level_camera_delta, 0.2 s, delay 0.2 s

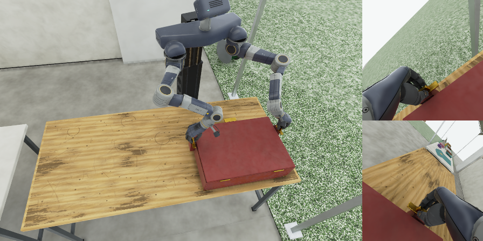R 105 1100 683, -1 100 0, -97 -1 -24, 3, tips 15 40 123, 19 59 125, 4 58 125, -13 58 121, -27 55 109. L 656 1101 791, 0 100 0, -99 0 -12, 3, tips 16 -39 124, 21 -58 125, 4 -57 125, -12 -56 122, -28 -54 109. Base. Camera 1262, 2 80 60, 100 -3 0

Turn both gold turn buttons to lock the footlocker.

R503500501500477500497t504537478i501475488m501487494r500495499l500500500 L496500500500523500497t505459475i499523489m501515492r501506498l500501500 B500500500
